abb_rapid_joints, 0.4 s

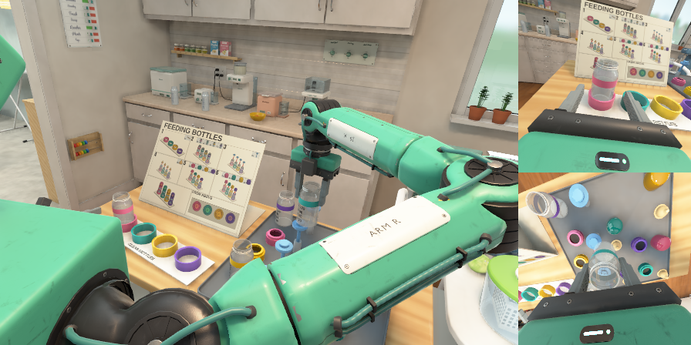R joints 122 58 -114 97 -74 91 -120, 585 -379 211, 1 -1 -100, -40 -91 0, 54. L joints 38 63 -70 131 147 41 92, 555 187 72, 91 -40 -9, -41 -91 -1, 76. Torso joints 617. Base. Camera -109 -344 585, 90 13 -42, 17 -98 6
T_ROB_R: MoveAbsJ [121.5,57.8,-113.6,97.0,-74.2,91.4,-120.2], vmax, fine, tool0;
T_ROB_R: g_MoveTo 54.1;
T_ROB_L: MoveAbsJ [38.1,63.2,-69.6,131.3,147.3,41.5,92.0], vmax, fine, tool0;
T_ROB_L: g_MoveTo 76.0;
Set_torso [617.2];
Set_base [0.0,0.0,0.0];

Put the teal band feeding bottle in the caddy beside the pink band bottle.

T_ROB_R: MoveAbsJ [119.7,48.6,-112.8,101.1,-71.6,86.5,-108.1], vmax, fine, tool0;
T_ROB_R: g_MoveTo 44.4;
T_ROB_L: MoveAbsJ [37.9,63.2,-69.6,131.2,147.0,41.4,92.2], vmax, fine, tool0;
Set_torso [618.7];
Set_base [0.0,0.1,0.0];
